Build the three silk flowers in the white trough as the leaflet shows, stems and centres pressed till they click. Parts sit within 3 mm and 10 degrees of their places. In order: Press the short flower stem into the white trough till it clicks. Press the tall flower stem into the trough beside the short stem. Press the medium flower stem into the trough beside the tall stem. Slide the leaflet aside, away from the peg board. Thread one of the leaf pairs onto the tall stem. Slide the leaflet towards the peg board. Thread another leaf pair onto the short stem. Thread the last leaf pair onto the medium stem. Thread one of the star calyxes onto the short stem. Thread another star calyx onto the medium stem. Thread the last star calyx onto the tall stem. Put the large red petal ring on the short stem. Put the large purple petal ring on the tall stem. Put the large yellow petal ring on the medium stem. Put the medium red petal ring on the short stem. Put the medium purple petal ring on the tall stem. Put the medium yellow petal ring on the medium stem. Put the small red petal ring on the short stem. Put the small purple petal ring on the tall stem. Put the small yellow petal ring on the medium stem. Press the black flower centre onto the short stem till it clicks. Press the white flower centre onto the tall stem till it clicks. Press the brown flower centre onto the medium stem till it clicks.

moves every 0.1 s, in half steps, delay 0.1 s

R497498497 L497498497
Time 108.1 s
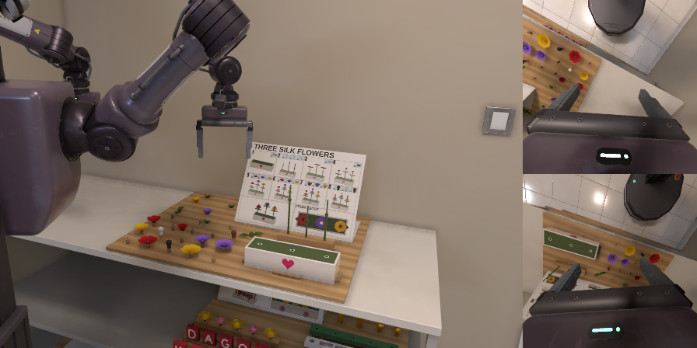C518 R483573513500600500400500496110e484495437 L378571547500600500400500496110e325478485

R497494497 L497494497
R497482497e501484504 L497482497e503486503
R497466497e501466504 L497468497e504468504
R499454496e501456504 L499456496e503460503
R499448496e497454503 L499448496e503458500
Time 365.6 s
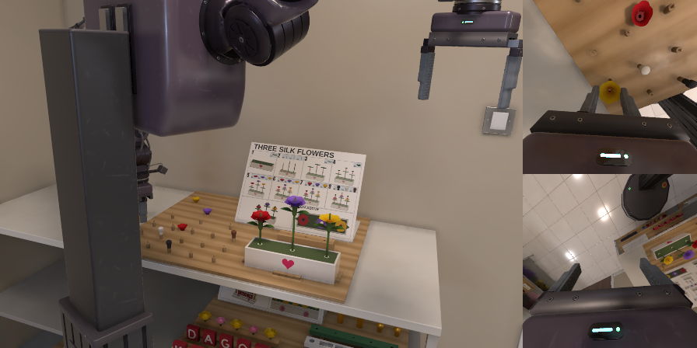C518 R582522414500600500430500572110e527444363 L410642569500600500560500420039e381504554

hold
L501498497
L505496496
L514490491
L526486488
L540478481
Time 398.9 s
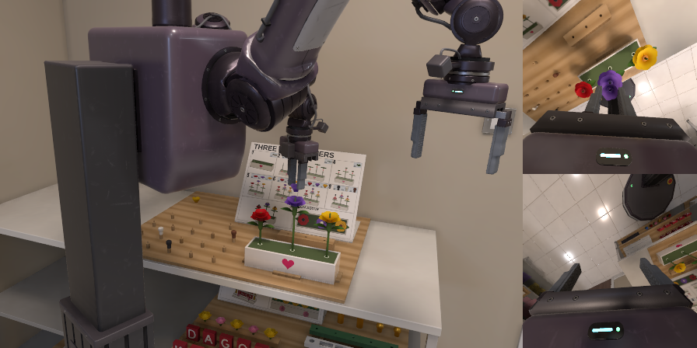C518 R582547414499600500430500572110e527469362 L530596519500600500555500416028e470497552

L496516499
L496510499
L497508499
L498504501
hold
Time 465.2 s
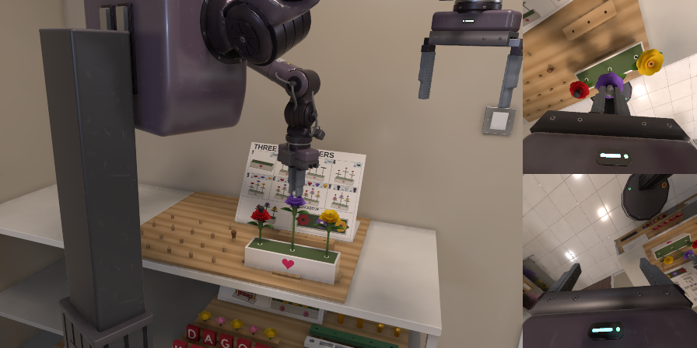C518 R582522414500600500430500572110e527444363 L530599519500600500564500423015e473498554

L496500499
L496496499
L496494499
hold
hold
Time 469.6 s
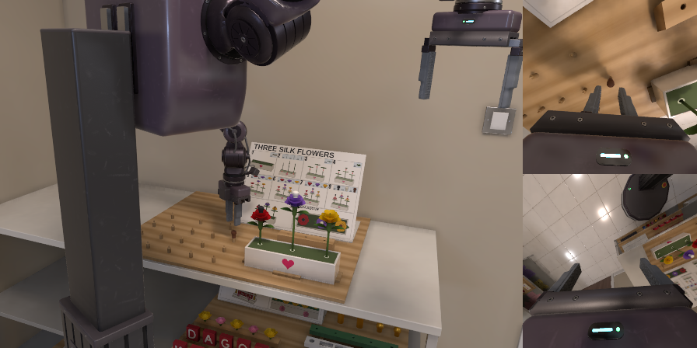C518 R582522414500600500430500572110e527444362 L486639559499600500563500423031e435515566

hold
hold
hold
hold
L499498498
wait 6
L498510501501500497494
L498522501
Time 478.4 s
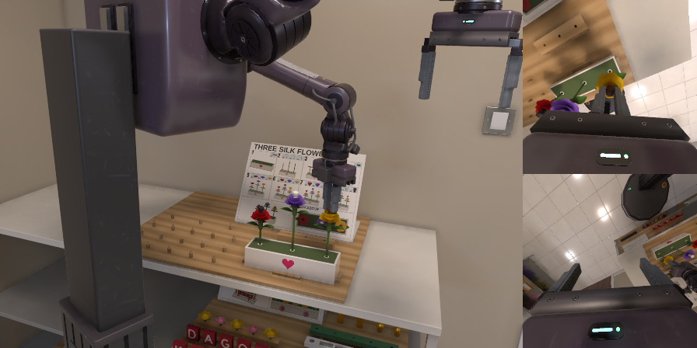C518 R582522414499600500430500572110e527444363 L553607511500600500563500423015e490507534

L496494499
hold
hold
hold
hold
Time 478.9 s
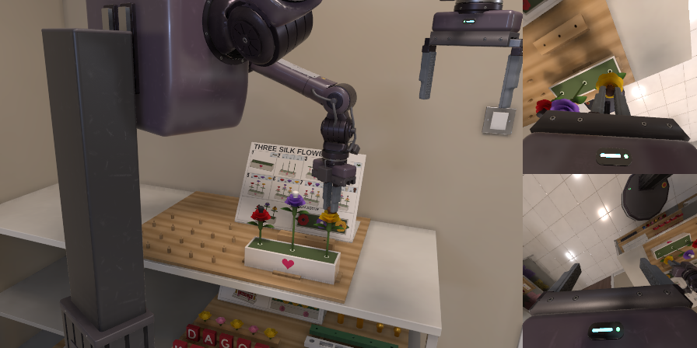C518 R582522414499600500430500572110e526444362 L553607511500600500563500423015e489507534

L496496499
L496498499500500500512
hold
hold
hold
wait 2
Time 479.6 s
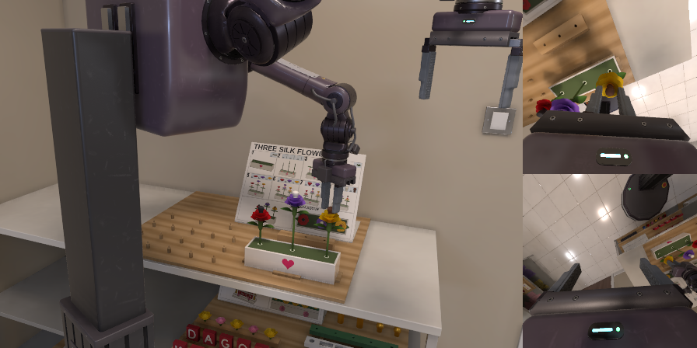C518 R582522414499600500430500572110e526444362 L553606511500600500563500423027e490507534

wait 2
L496480501
L496458501
L498438501e504458505
L497428499e501442504
L496438499e501450502
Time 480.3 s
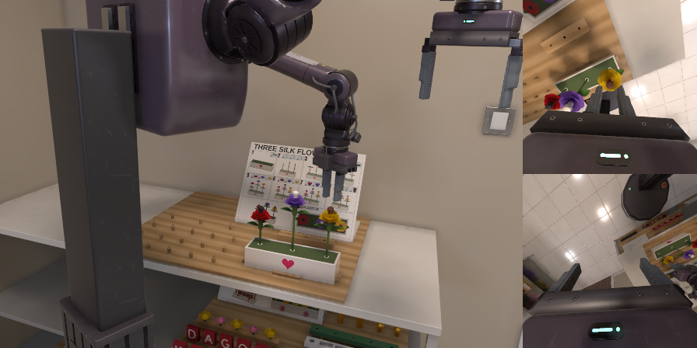C518 R582522414499600500430500572110e526444362 L553594511500600500563500423027e489498537

L494460500e501464497
L496480501e503484495
hold
hold
hold
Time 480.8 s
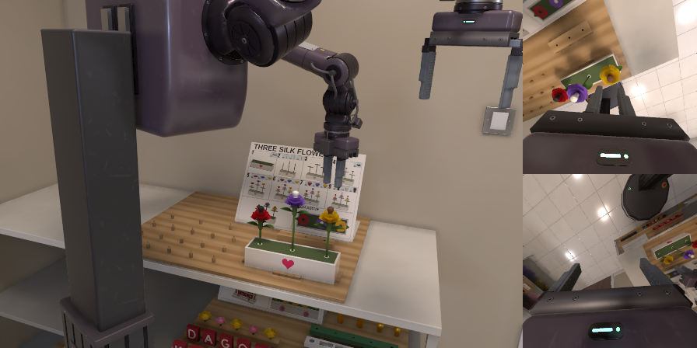C518 R582522414499600500430500572110e526444362 L553589511500600500563500423027e489493537

hold
hold
hold
L496498499
hold
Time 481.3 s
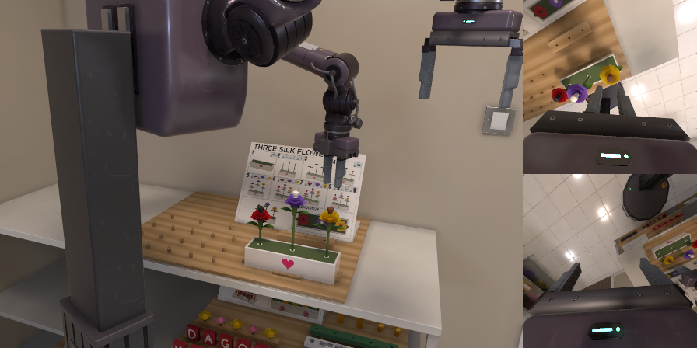C518 R582522414499600500430500572110e526444362 L553589511500600500563500423027e489493537

hold
hold
hold
hold
hold
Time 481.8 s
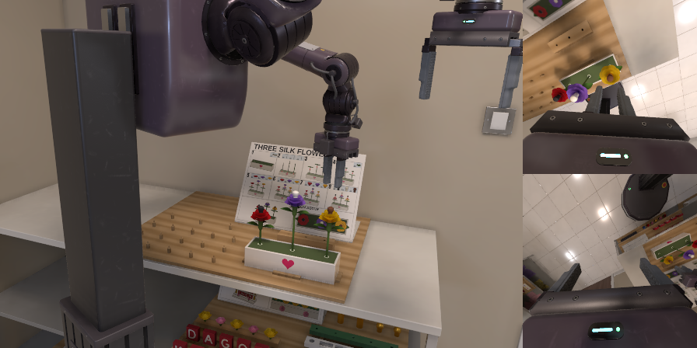C518 R582522414499600500430500572110e526444362 L553589511500600500563500423027e489493537

done
